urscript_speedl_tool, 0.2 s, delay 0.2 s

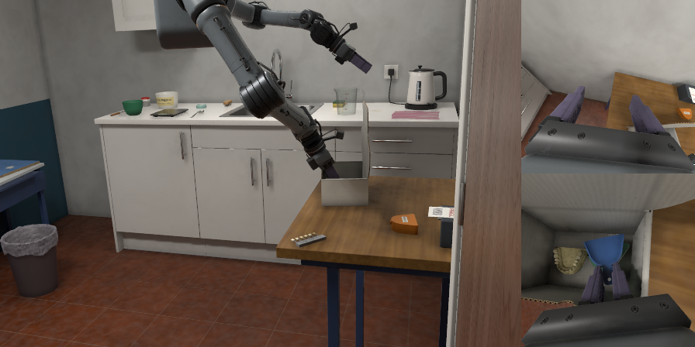R 221 504 1620, 48 87 7, 14 0 -99, 19. L 383 174 1942, 76 62 -19, -24 0 -97, 81. Base. Camera 572, -1 28 96, 100 5 0

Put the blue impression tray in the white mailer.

speedl(in_tool([-0.009, 0.001, 0.015, 0.00, -0.01, 0.00]), a=5) # right
rq_move(171) # right
speedl(in_tool([0.000, 0.000, 0.000, 0.00, 0.00, 0.00]), a=5) # left
rq_move(35) # left
set_base([0.000, 0.000, 0.00])
